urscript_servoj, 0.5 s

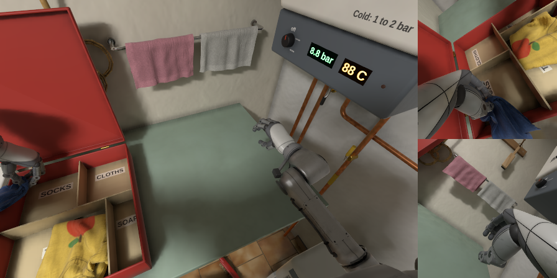R joints -5 29 -11 120 4 -27 24, 607 -311 121, 70 13 -70, 69 14 71, 36, tips 14 25 134, 25 77 136, 7 77 135, -11 77 132. L joints 45 77 -53 99 90 -74 -39, 568 492 111, -17 43 -89, -32 83 46, 1, tips 18 -46 133, 26 -64 136, 6 -63 135, -11 -57 132. Torso joints 795. Base. Head -12 46. Camera 133 -15 645, 68 -14 -72, -20 -98 0
servoj([-0.0809, 0.5035, -0.1857, 2.0900, 0.0683, -0.4676, 0.4102]) # right
rq_move(168) # right
set_thumb([0.014, 0.025, 0.134]) # right
set_index([0.025, 0.077, 0.136]) # right
set_middle([0.007, 0.077, 0.135]) # right
set_ring([-0.011, 0.077, 0.132]) # right
servoj([0.7921, 1.3481, -0.9180, 1.7305, 1.5660, -1.2856, -0.6827]) # left
rq_move(253) # left
set_thumb([0.018, -0.046, 0.133]) # left
set_index([0.026, -0.064, 0.136]) # left
set_middle([0.006, -0.063, 0.135]) # left
set_ring([-0.011, -0.057, 0.132]) # left
set_torso([0.795])
set_base([0.000, 0.000, 0.0000])
set_head([-0.2024, 0.8007])

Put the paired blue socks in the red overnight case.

servoj([-0.0833, 0.4998, -0.1867, 2.0821, 0.0670, -0.4580, 0.4071]) # right
rq_move(167) # right
set_index([0.025, 0.076, 0.136]) # right
servoj([0.7324, 1.2882, -0.8984, 1.6951, 1.6085, -1.1510, -0.7265]) # left
rq_move(255) # left
set_thumb([0.020, -0.069, 0.123]) # left
set_index([0.023, -0.048, 0.129]) # left
set_middle([0.006, -0.054, 0.131]) # left
set_torso([0.799])
set_base([0.000, 0.000, -0.0002])
